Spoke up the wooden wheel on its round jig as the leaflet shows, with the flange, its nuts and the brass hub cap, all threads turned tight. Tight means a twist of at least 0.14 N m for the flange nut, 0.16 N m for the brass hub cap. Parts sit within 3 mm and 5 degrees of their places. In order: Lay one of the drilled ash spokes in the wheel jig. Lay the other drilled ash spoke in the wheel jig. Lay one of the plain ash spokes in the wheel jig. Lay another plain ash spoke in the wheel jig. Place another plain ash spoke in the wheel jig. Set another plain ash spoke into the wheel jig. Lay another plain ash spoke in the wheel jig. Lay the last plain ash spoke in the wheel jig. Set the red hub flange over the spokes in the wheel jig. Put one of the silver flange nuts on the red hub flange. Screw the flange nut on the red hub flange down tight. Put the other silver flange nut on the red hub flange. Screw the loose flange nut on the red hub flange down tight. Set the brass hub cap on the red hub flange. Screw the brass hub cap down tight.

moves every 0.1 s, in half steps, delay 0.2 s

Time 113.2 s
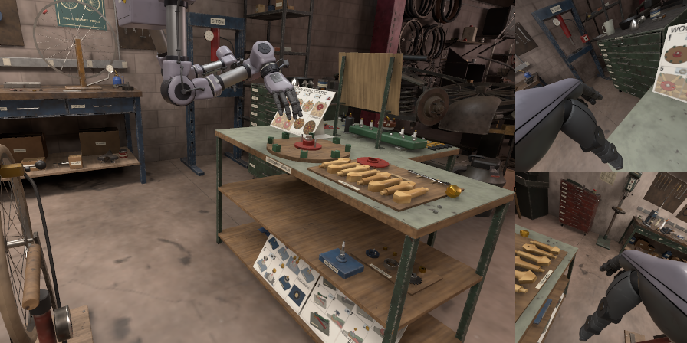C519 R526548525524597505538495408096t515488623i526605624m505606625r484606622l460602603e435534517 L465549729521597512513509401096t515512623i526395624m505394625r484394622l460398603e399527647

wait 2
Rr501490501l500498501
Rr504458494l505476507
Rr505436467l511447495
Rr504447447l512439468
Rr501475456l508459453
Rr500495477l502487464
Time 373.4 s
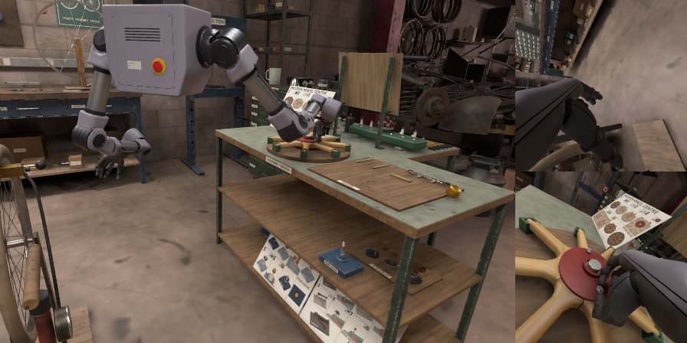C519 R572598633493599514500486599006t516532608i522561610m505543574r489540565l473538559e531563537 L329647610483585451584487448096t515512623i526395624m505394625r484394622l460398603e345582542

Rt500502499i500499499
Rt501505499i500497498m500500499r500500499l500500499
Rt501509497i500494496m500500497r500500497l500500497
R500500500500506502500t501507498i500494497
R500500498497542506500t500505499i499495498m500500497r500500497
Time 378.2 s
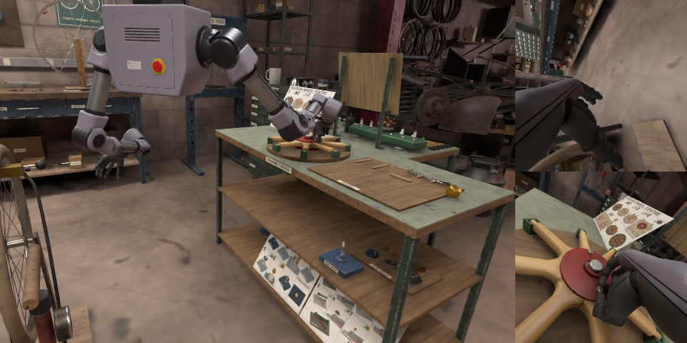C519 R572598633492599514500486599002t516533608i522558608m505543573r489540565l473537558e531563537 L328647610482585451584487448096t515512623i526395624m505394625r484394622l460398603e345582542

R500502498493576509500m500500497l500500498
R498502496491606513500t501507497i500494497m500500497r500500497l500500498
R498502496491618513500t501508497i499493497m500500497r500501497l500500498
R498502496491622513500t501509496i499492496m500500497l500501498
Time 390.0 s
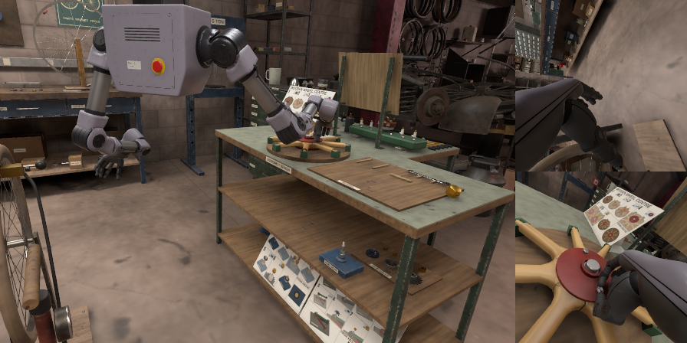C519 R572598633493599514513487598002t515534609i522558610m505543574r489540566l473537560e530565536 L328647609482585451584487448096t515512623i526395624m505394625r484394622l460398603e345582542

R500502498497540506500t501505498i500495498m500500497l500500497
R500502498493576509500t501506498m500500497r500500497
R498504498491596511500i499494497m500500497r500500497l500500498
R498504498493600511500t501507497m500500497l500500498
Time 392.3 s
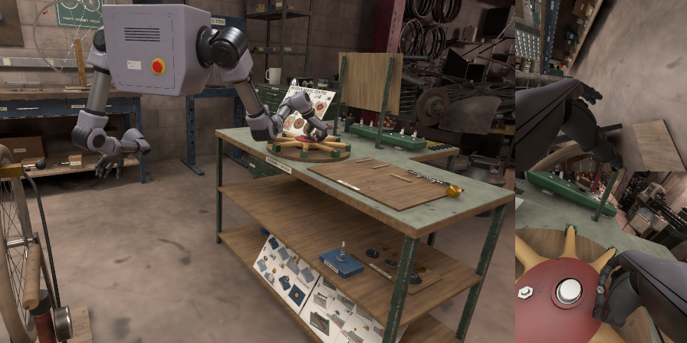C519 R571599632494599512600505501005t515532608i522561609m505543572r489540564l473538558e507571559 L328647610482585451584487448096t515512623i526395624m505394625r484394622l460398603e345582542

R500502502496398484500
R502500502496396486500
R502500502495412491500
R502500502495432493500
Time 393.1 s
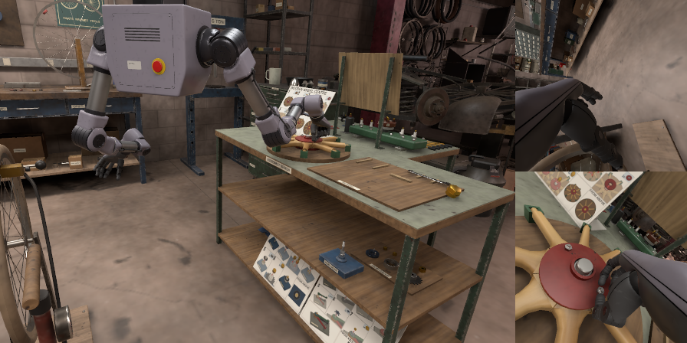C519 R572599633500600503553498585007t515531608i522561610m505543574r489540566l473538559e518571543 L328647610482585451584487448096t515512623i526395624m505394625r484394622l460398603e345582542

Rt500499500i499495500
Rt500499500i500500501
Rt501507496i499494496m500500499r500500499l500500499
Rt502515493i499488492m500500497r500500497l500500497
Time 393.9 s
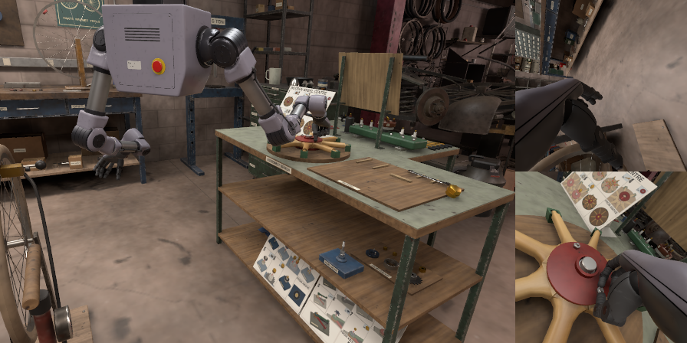C519 R572599633501600502540498592001t515534608i522557609m505543571r489540563l473538557e521569542 L328647610482585451584487448096t515512623i526395624m505394625r484394622l460398603e345582542

Ri499487492m500500497r500500497l500500498
Rt503515493i499486491m500500497r500501497l500500498
R500502500500502500500t503516492m500500497l500501498
R500502500500516500500i499485490m500500497r500501497l500501498
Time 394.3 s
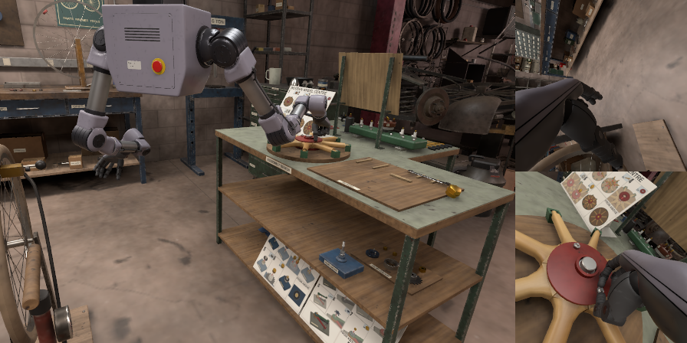C519 R572599633501600502540498592001t515534608i522557609m505543568r489540560l473538555e521569542 L328647610482585451584487448096t515512623i526395624m505394625r484394622l460398603e345582542

R500502500500532500500t503518490i499483488r500501498l500501498
R498502500500540500500t503519490i499482488m500501498
R498502500500542500500r500501499l500501499
R500502500500538500500
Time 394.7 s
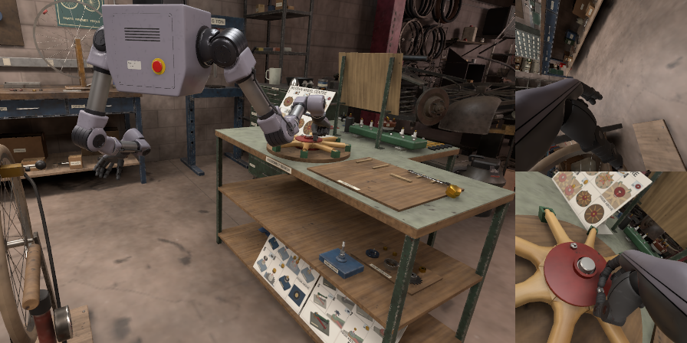C519 R572599633501600502549498587001t515534608i522557609m505543564r488542557l473539552e519570543 L328647609482585451584487448096t515512623i526395624m505394625r484394622l460398603e345582542

R500502500500534500500
R500502500498530500500
R500502500498530500500
R500502500500530500500
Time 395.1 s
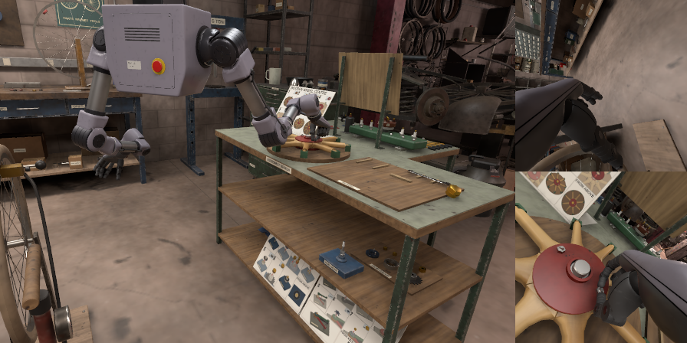C519 R572598633501600502571498571001t514534608i522557610m505544563r488543556l472539551e514572547 L328647609482585451584487448096t515512623i526395624m505394625r484394622l460398603e345582542

R500502500500530500500
R500502500500530500500
R500502500500530500500
R500502500500530500500
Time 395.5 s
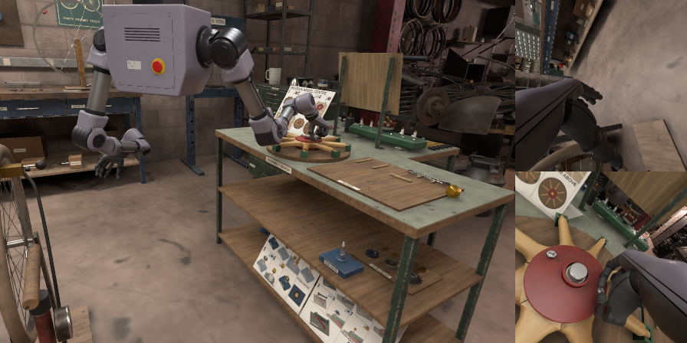C519 R572598633501600502584498555001t514534608i522557610m505544563r488543556l472539551e510573551 L328647609482585451584487448096t515512623i526395624m505394625r484394622l460398603e345582542

R500502498498530500500
R500502498498530500500
R500502498500530500500
R500502498500530500500
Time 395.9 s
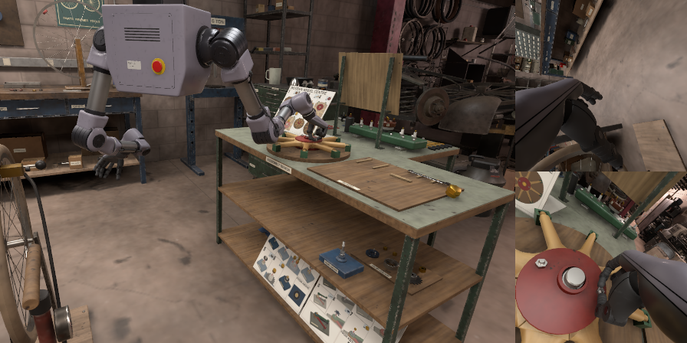C519 R572598632501600501593498536001t513534608i522557610m505544563r488543556l472539551e507572555 L328647610482585451584487448096t515512623i526395624m505394625r484394622l460398603e345582542

R500502498500530500500t508519489i499482486m500501499l500501499
R500502498498530500500
R500502498500530500500
R500502498500530500500
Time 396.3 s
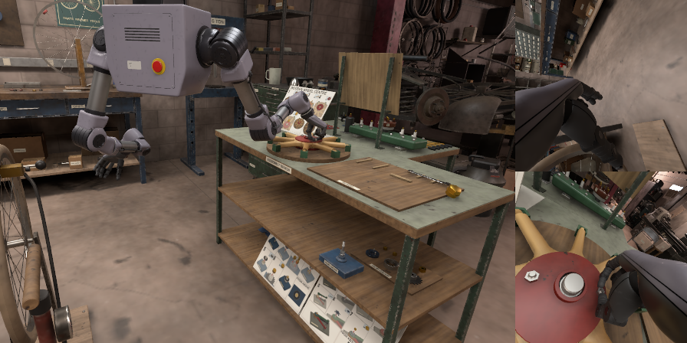C519 R572598632501600501599499516001t512534608i522557610m505545563r488543556l472540551e505571560 L328647610482585451584487448096t515512623i526395624m505394625r484394622l460398603e345582542

R500502498500530500500
R500502498498530500500
R500502498498528500500
R500502498500522500500
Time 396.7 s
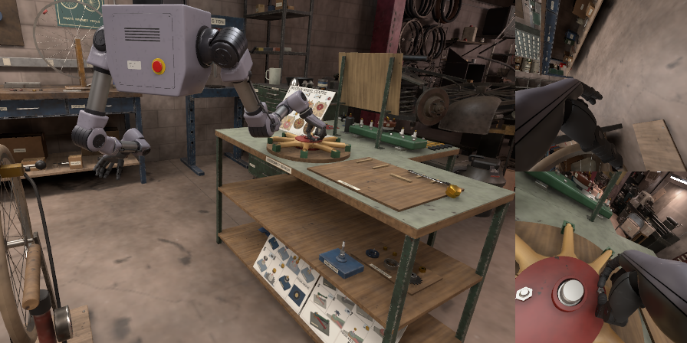C519 R572598632501600501600499495002t512534608i522557610m505545562r488543556l472540550e504568565 L328647610482585451584487448096t515512623i526395624m505394625r484394622l460398603e345582542

R500502498500516500500
R500502498500512500500
R500502498500510500500
R500502498500510500500
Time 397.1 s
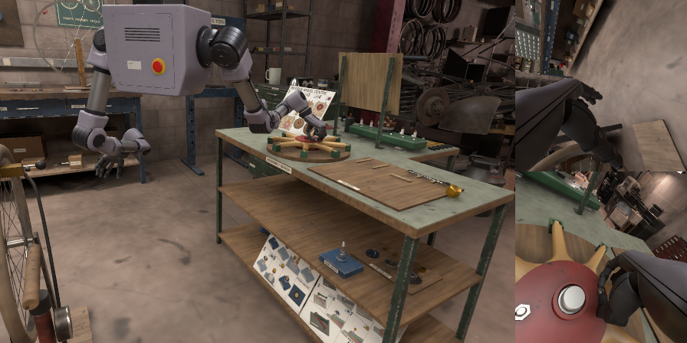C519 R572598632501600500598499479002t511535608i522557610m505545562r488543556l472540550e504565569 L328647610482585451584487448096t515512623i526395624m505394625r484394622l460398603e345582542

R500502498500510500500t511520489
R500502498500510500500
R500502496500510498500
R500502498500512498500
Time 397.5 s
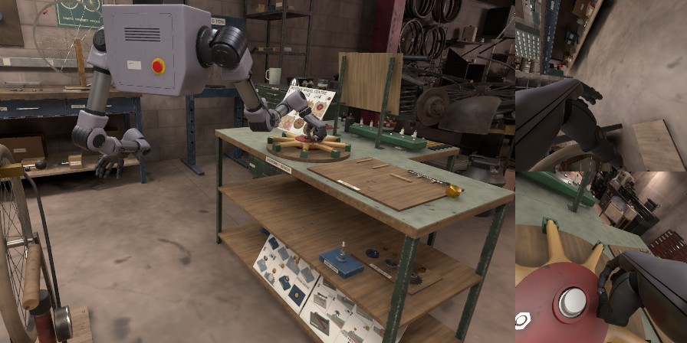C519 R572598632501600500596499473002t510535608i522557610m505545562r488543556l472540550e504564571 L328647610482585451584487448096t515512623i526395624m505394625r484394622l460398603e345582542

R500502498498512500500
R500502498500512500500
R500500498500498500500
hold
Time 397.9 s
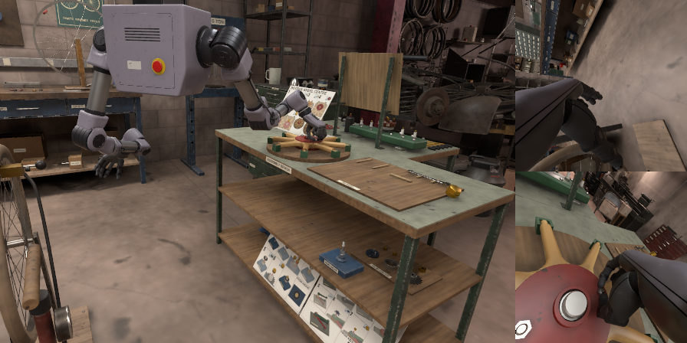C519 R572598632502600500594498466002t510535608i522557610m505545562r488543556l472540550e504563572 L328647610482585451584487448096t515512623i526395624m505394625r484394622l460398603e345582542

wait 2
Rt512520489i499481486
Rt508515493i499486491
Rt503504498i500496497
Rt500499500i500501500
hold
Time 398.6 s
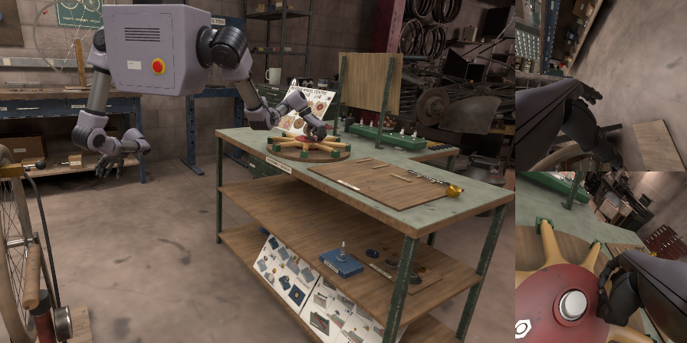C519 R572598632501600500595499467002t511535608i522557610m505545562r488543556l472540550e504563572 L329647610482585451584487448096t515512623i526395624m505394625r484394622l460398603e345582542

Rt500499500i500501500
Rt500498500i500502500
Rt500496500i500504500
Rt500496500
Rt501498500m500499503r500499502l500499502
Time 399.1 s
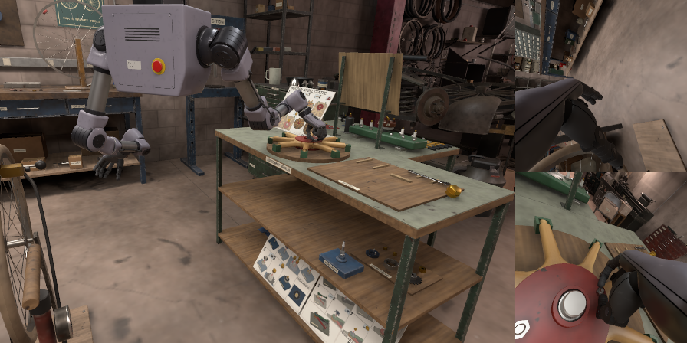C519 R572598632502600500594498467004t511533608i522558610m505545562r488543556l472540550e504563572 L328647610482585451584487448096t515512623i526395624m505394625r484394622l460398603e345582542

Rt503500500m500499506r500499505l500499504
Rt504501500r500499505l500499504
Rm500500506r500499505l500499505
Rt502501500m500500506r500499505l500499504
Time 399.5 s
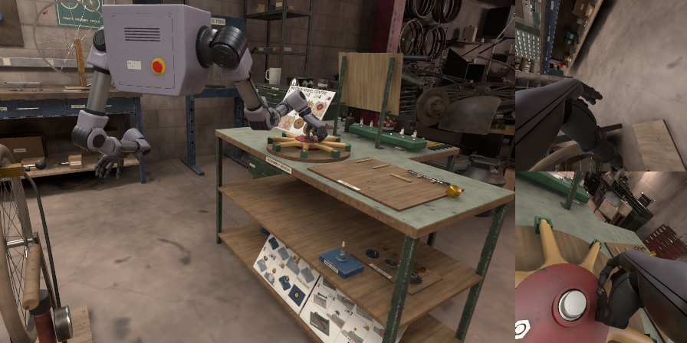C519 R572598632502600500594498467008t512530608i522561610m505544565r488542558l472540552e504563572 L328647610482585451584487448096t515512623i526395624m505394625r484394622l460398603e345582542

Rm500499505r500499505l500499504
Rl500499503
R500496500t500499500i500502500
R500480500m500500501
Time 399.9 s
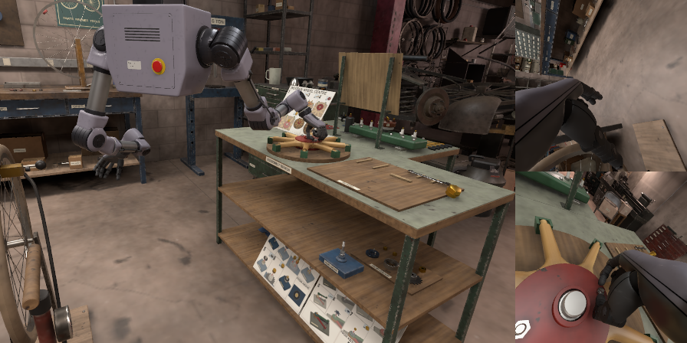C519 R572598632502600500594498467007t515531608i522561610m505544573r489540564l473538558e504563572 L328647610482585451584487448096t515512623i526395624m505394625r484394622l460398603e345582542

R500458500
R500434500t501499500
R500422500
R500434500
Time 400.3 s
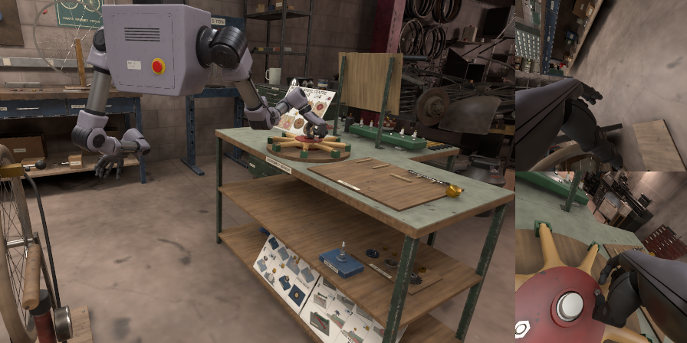C519 R572594632502600500594498467008t515530608i522563610m505543574r489540566l473538559e504562572 L328647609482585451584487448096t515512623i526395624m505394625r484394622l460398603e345582542

R500454500
R500476500
hold
hold
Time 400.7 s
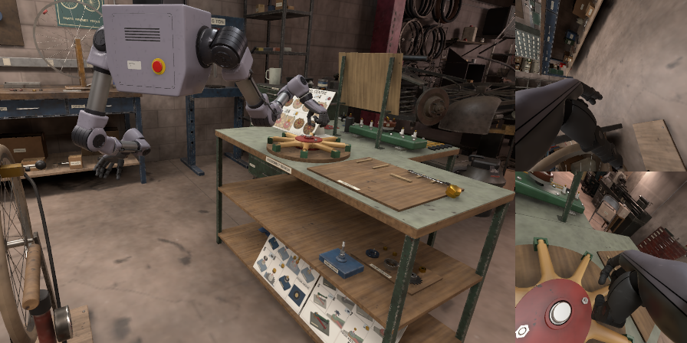C519 R571581632502600500594498467009t516530608i522563610m505543574r489540566l473538559e506560575 L329647610482585451584487448096t515512623i526395624m505394625r484394622l460398603e345582542

hold
Rt500499501i500502502m500500501
Rt499492509i501511511m500501513
Rt499479516i502527516m500514535
Rt500467514i503536511m500545547
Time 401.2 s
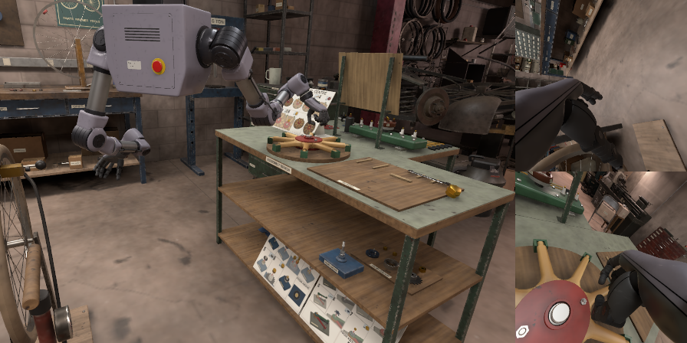C519 R572580632502600500594498467010t516529609i522564611m505543575r489540566l473538559e506559575 L328647610482585451584487448096t515512623i526395624m505394625r484394622l460398603e345582542

Rt501468507i503530503m500554537
Rt501479500m500549517
Rt500490499m500524502
Rt500495499m500512500
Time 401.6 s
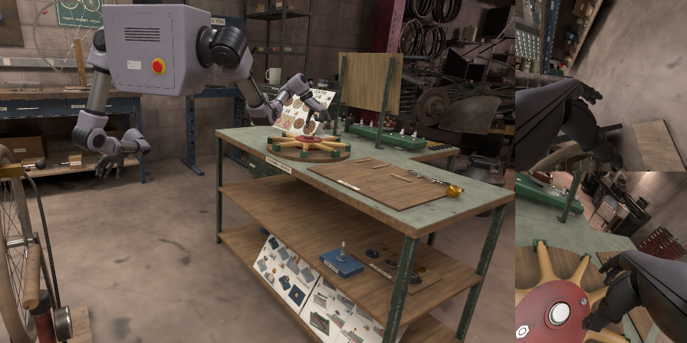C519 R572580632502600500594498467086t515495625i526603625m505588625r489540566l473538559e506559575 L328647610482585451584487448096t515512623i526395624m505394625r484394622l460398603e345582542

hold
Rm500503500
B499498499
B495492498
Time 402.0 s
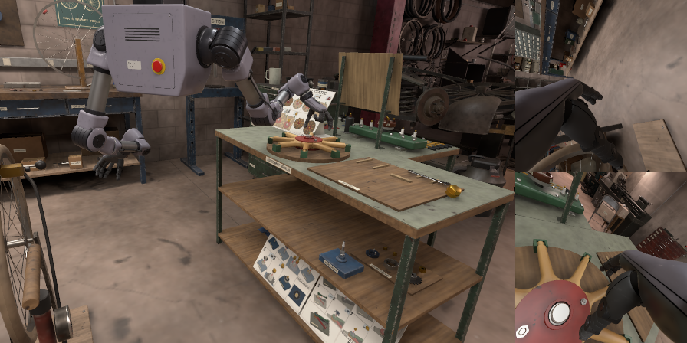C519 R572580632502600500594498467096t515488623i526605624m505606626r489540566l473538559e506559575 L328647610482585451584487448096t515512623i526395624m505394625r484394622l460398603e345582542

B489484495
B482475492
B476466490
B472460488
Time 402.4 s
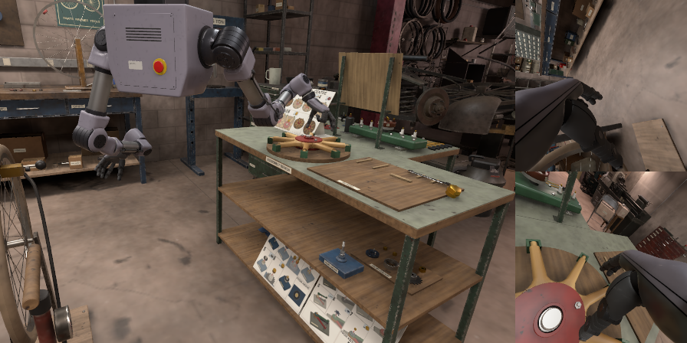C519 R575580627501600500594499466096t515488623i526605624m505606625r489540566l473538559e508559572 L332647607482585451584487447096t515512623i526395624m505394625r484394622l460398603e347582540

B468454486
B465450484
B461444483
B459442482
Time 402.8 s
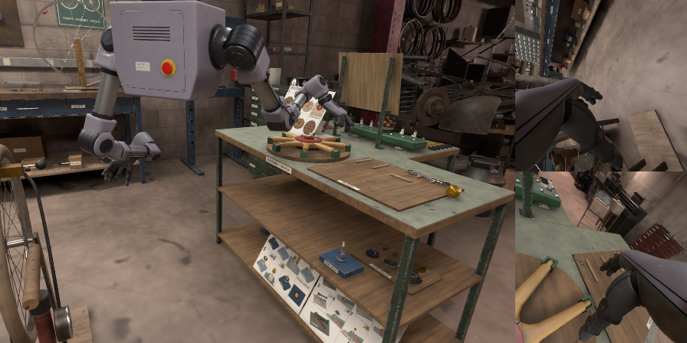C519 R591580604502600500593499463096t515488623i526605624m505607625r489540566l473538559e521559553 L347647593480585452582487444096t515512623i526395624m505394625r484394622l460398603e359582527

B459442482
B458442482
B459443482
B460444483
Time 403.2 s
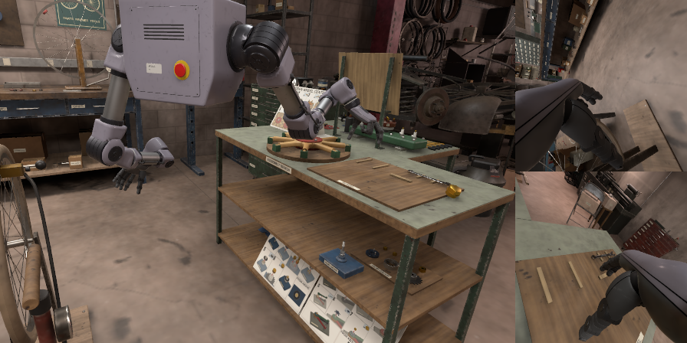C519 R612580571502600500591498458096t515488623i526605624m505607625r489540566l473538559e539559525 L368647572478585453579487440096t515512623i526395624m505394625r484394622l460398603e376582506

B463447484
B467452485
B472459487
B476465489
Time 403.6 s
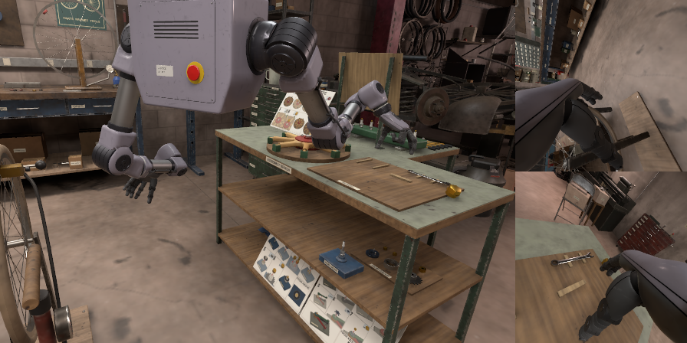C519 R630580539502600500589498454096t515488623i526605624m505607625r489540566l473538559e555559495 L386647551475585454576487436096t515512623i526395624m505394625r484394622l460398603e391582485

B481473492
B486481494
B492489496
hold
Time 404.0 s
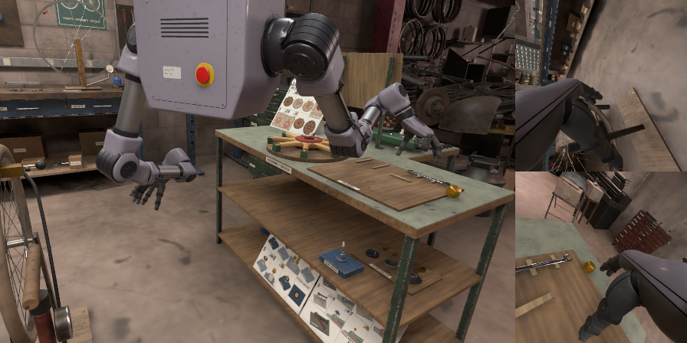C519 R640580519502600500587498451096t515488623i526605624m505607625r489540566l473538559e564559476 L397647539474585454574487434096t515512623i526395624m505394625r484394622l460398603e400582471

hold
hold
hold
hold
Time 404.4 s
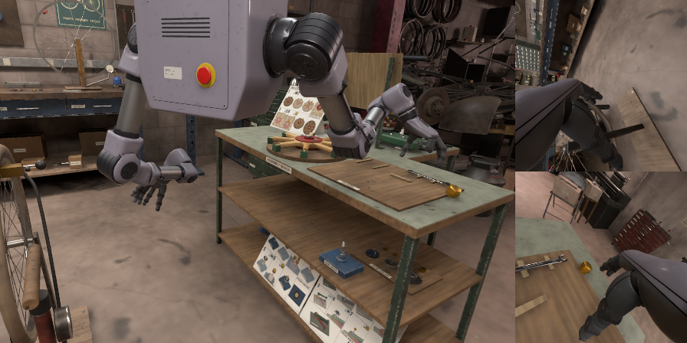C519 R641580517501600500587499451096t515488623i526605624m505607625r489540566l473538559e566559473 L398647538474585455574487434096t515512623i526395624m505394625r484394622l460398603e402582469

hold
hold
hold
hold
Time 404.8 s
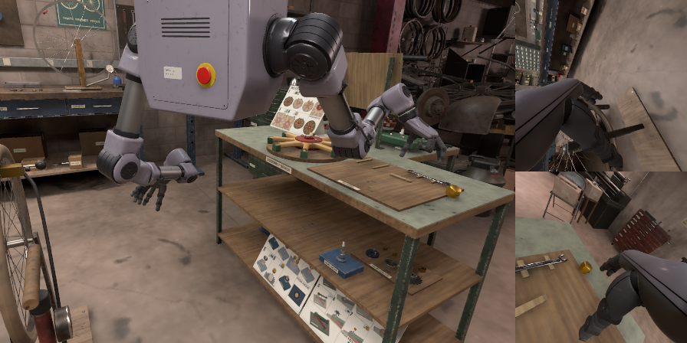C519 R641580517501600500587498451096t515488623i526605624m505607625r489540566l473538559e566559473 L398647538474585455574487434096t515512623i526395624m505394625r484394622l460398603e402582469

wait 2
R510502497502494500500t500508501i499493501m500496500
R521502492504486498500t500511501i499489501m500493500
R535504486508478497500t499514501i499487501m500490500
R543504485510472497500t499512500i499489500m500489500
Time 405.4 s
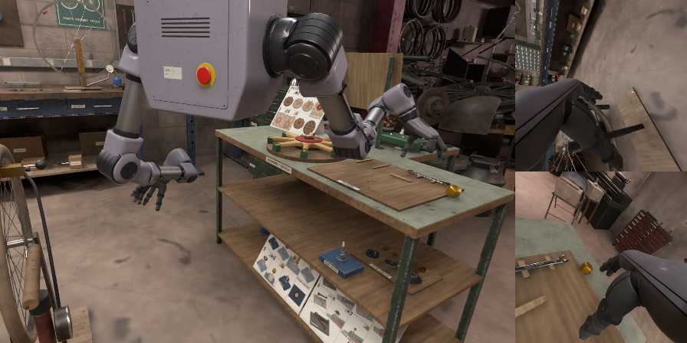C519 R642580517502600500588499453096t516492624i526601625m505605625r489540566l473538559e566559472 L398647538474585455574487434096t515512623i526395624m505394625r484394622l460398603e402582469

R546506483511466495500t500511500i499489500m500489500
R546504483513464494500t500507500i499489500m500489500
R546504483514464496500t500507500i500495500m500489500
R545504485514466498500t500506500i500496500m500495500
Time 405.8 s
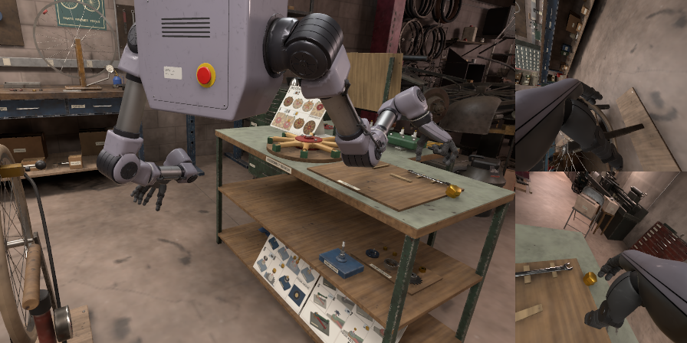C519 R651581514504600508596499473067t515507624i524586625m505591625r489540566l473538559e571562464 L398647538474585455574487434096t515512623i526395624m505394625r484394622l460398603e402582469

R543506485514466498500i500498500m500495500
R541506485514464498500i500497500m500499500
R540512483512464501500t500510499i500494499m500494499r500500498l500500498
R541514485512464503500t500500501i500499500m500498500r500499500l500499500
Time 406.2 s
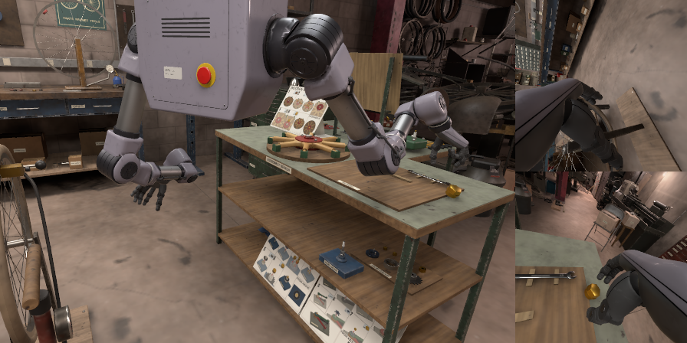C519 R660582511502598518600499497054t515513624i524581625m505583625r489540566l473538559e578563451 L398647538474585455574487434096t515512623i526395624m505394625r484394622l460398603e402582469

R541518485514466502500t500499500i500501500r500500501l500500501
R539524486514466502500r500500501l500500501
R533534486512464503500t500498500
R529538491513464505500
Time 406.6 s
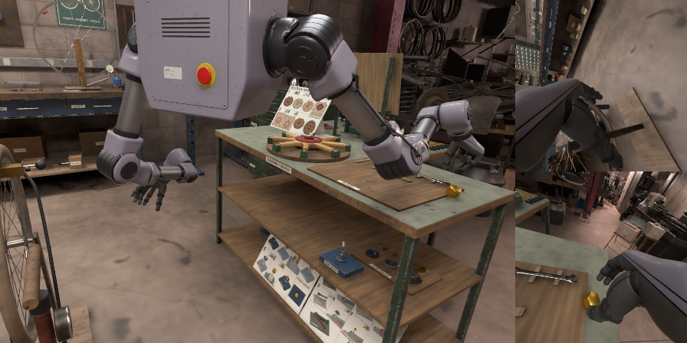C519 R668585508495597526597499522050t515515625i523579625m505580625r489540566l473537560e585561439 L398647538474585455574487434096t515512623i526395624m505394625r484394622l460398603e402582469

R523542493513468505500
R517544494513470505500
R509538495508478503500
R504526498506486503500
